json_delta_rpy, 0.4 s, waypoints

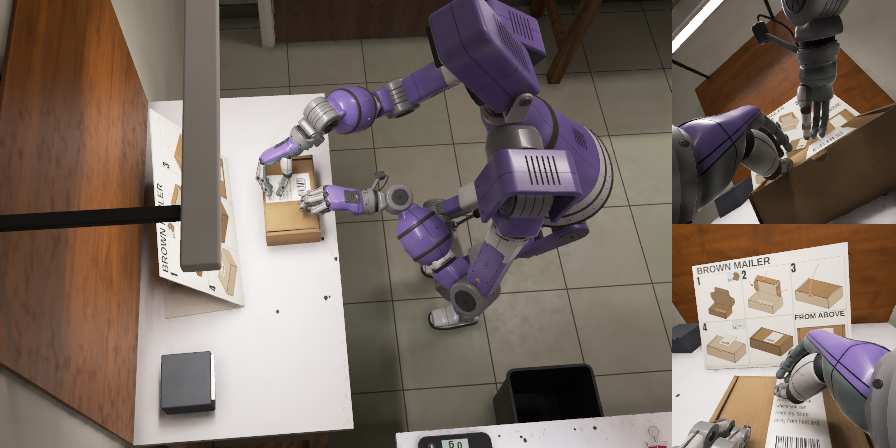R 597 13 94, 11 64 -76, 99 -15 2, 8, tips 15 35 125, 21 58 125, 4 58 126, -13 60 121. L 518 57 80, 82 2 -58, -58 -2 -82, 8, tips 15 -39 123, 24 -62 125, 6 -61 125, -10 -40 66. Base. Camera 555 836 1614, -6 -43 -90, -100 8 3

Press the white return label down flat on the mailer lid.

{"right": {"position": {"x": -14.6, "y": -0.8, "z": -5.9}, "rotation": {"roll": 0.1, "pitch": 1.0, "yaw": -0.1}, "grip": 0.09, "thumb": {"thumb_x": -0.2, "thumb_y": -0.2, "thumb_z": 0.0}, "index": {"index_x": -0.1, "index_y": 0.3, "index_z": 0.6}, "middle": {"middle_x": 0.0, "middle_y": -0.2, "middle_z": 0.1}, "ring": {"ring_x": -0.9, "ring_y": 3.9, "ring_z": 2.4}}, "left": {"position": {"x": 2.9, "y": 0.2, "z": -6.0}, "rotation": {"roll": 0.2, "pitch": -0.1, "yaw": 0.1}, "grip": 0.25, "thumb": {"thumb_x": 0.1, "thumb_y": 16.3, "thumb_z": 2.1}, "index": {"index_x": 0.0, "index_y": -0.1, "index_z": 0.0}, "middle": {"middle_x": 0.0, "middle_y": -0.1, "middle_z": 0.0}, "ring": {"ring_x": 0.0, "ring_y": -0.1, "ring_z": -0.3}}}
